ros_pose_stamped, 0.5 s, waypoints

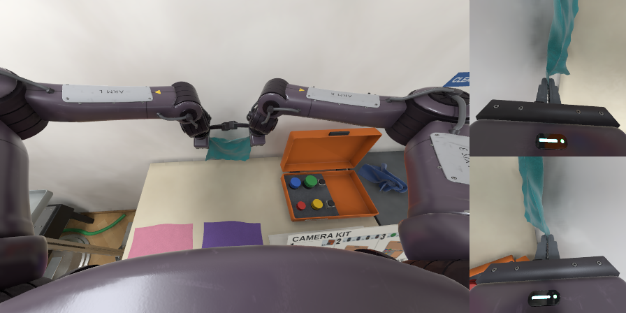R 575 -101 248, 50 1 -87, 87 2 50, 2. L 573 92 248, 49 1 -87, -87 4 -49, 2. Base. Head -3 54. Camera 130 -4 735, 58 -3 -82, -5 -100 0
right_pose: {position: {x: 0.5755, y: -0.1006, z: 0.2482}, orientation: {x: 0.676, y: 0.691, z: 0.184, w: 0.180}}
right_gripper: {position: 0.0021}
left_pose: {position: {x: 0.5727, y: 0.0925, z: 0.2483}, orientation: {x: -0.671, y: 0.697, z: -0.175, w: 0.186}}
left_gripper: {position: 0.0022}
base: {forward: 0.0000, left: 0.0000, turn_left: 0.000}
head: {pan: -0.050, tilt: 0.949}

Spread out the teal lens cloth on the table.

right_pose: {position: {x: 0.5660, y: -0.1043, z: 0.2173}, orientation: {x: 0.680, y: 0.690, z: 0.178, w: 0.175}}
left_pose: {position: {x: 0.5635, y: 0.0968, z: 0.2169}, orientation: {x: -0.689, y: 0.681, z: -0.174, w: 0.180}}
left_gripper: {position: 0.0008}
base: {forward: 0.0001, left: 0.0000, turn_left: 0.000}
head: {pan: -0.048, tilt: 0.949}
